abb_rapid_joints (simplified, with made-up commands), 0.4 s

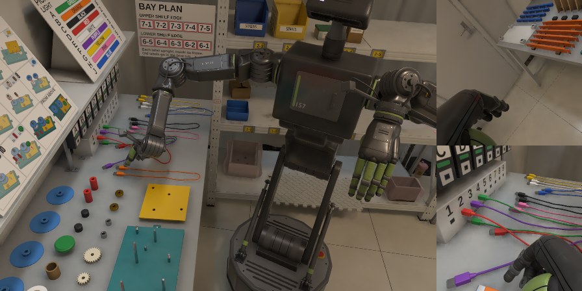R joints 72 67 -103 86 -125 100 13, 376 -583 46, 23 -50 -83, -91 -42 0, 11, tips 15 28 124, 15 65 125, 6 43 74, -10 40 66, -22 39 59. L joints 103 48 -70 116 76 -98 63, 461 177 372, 0 0 -100, -100 0 0, 96, tips 15 12 123, 21 -106 124, 4 -106 125, -13 -107 122, -28 -104 102. Torso joints 455. Base. Camera 1153 124 889, -73 -32 -60, -44 90 6
T_ROB_R: MoveAbsJ [72.3,67.1,-102.5,86.1,-124.6,100.0,13.2], v10, fine, tool0;
T_ROB_R: g_MoveTo 10.7;
T_ROB_R: Set_thumb [15.3,28.5,124.1];
T_ROB_R: Set_index [15.5,65.1,125.0];
T_ROB_R: Set_middle [6.3,43.3,74.1];
T_ROB_R: Set_ring [-9.7,40.0,66.3];
T_ROB_R: Set_little [-21.6,39.0,59.4];
T_ROB_L: MoveAbsJ [103.0,48.5,-70.1,115.5,76.4,-97.9,63.4], v10, fine, tool0;
T_ROB_L: g_MoveTo 96.0;
T_ROB_L: Set_thumb [15.1,12.0,123.1];
T_ROB_L: Set_index [21.1,-105.6,124.2];
T_ROB_L: Set_middle [4.0,-106.2,125.3];
T_ROB_L: Set_ring [-12.5,-106.9,121.5];
T_ROB_L: Set_little [-28.1,-104.4,102.2];
Set_torso [455.5];
Set_base [0.0,0.0,0.0];

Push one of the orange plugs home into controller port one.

T_ROB_R: MoveAbsJ [71.5,69.7,-104.0,89.3,-130.0,95.3,10.5], v40, fine, tool0;
T_ROB_R: g_MoveTo 11.2;
T_ROB_R: Set_thumb [15.0,28.9,124.9];
T_ROB_R: Set_index [15.4,65.5,125.9];
T_ROB_R: Set_middle [6.2,43.4,74.3];
T_ROB_R: Set_ring [-10.4,39.9,66.2];
T_ROB_R: Set_little [-21.4,39.0,59.5];
Set_base [0.1,-0.2,0.0];
